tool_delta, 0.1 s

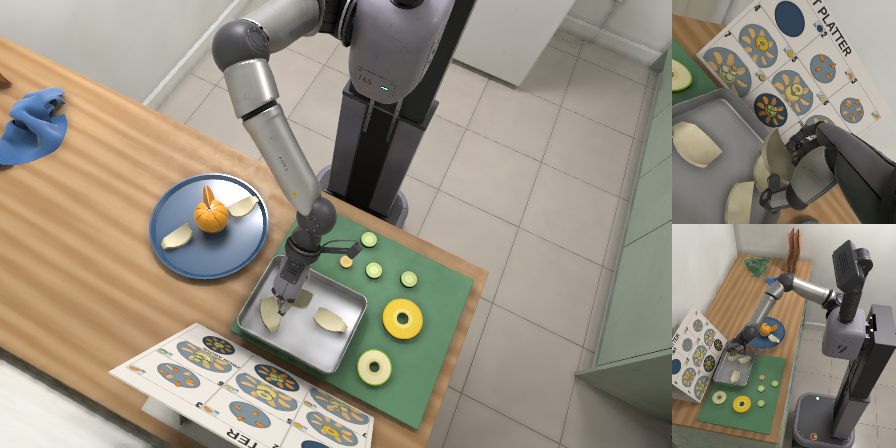R 0 895 259, -1 100 1, -47 0 -88, 22, tips 13 15 91, 14 63 91, 5 36 58, -8 34 51. Base. Camera 1016, 9 90 42, 100 -10 0

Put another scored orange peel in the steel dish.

R572517512500501500485t500503499i501496499m500500501r500500501 B500500500
